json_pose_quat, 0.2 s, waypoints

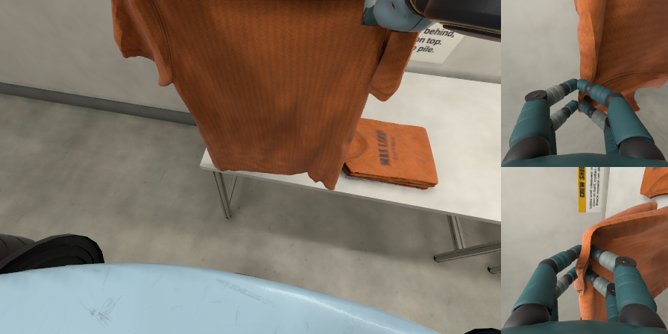R 480 -87 1480, 91 0 -42, -42 -1 -91, 0, tips 19 -7 132, 19 9 131, -19 3 130, -19 -14 131. L 479 261 1480, 91 0 -42, -42 0 -91, 0, tips 19 -5 128, 19 -15 129, -19 -16 130, -19 -1 129. Base. Head 12 60. Camera 120 14 1614, 48 10 -87, 20 -98 0
{"right": {"position": [0.480, -0.087, 1.480], "rotation": [0.379, -0.599, 0.594, -0.380], "gripper": 0.000, "thumb": [0.019, -0.007, 0.132], "index": [0.019, 0.009, 0.131], "middle": [-0.019, 0.003, 0.130], "ring": [-0.019, -0.014, 0.131]}, "left": {"position": [0.479, 0.261, 1.480], "rotation": [0.382, -0.595, 0.597, -0.379], "gripper": 0.000, "thumb": [0.019, -0.005, 0.128], "index": [0.019, -0.015, 0.129], "middle": [-0.019, -0.016, 0.130], "ring": [-0.019, -0.001, 0.129]}, "base": [0.000, 0.000, 0.000], "head": [0.202, 1.051]}

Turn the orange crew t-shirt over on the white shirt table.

{"right": {"position": [0.478, -0.086, 1.477], "rotation": [0.379, -0.599, 0.593, -0.381], "thumb": [0.018, 0.017, 0.118], "index": [0.019, -0.023, 0.111], "middle": [-0.019, -0.025, 0.110], "ring": [-0.019, 0.016, 0.113]}, "left": {"position": [0.477, 0.261, 1.478], "rotation": [0.383, -0.595, 0.596, -0.379], "thumb": [0.019, -0.019, 0.118], "index": [0.019, 0.011, 0.116], "middle": [-0.019, 0.012, 0.115], "ring": [-0.019, -0.026, 0.111]}, "base": [-0.001, 0.000, 0.000], "head": [0.201, 1.051]}
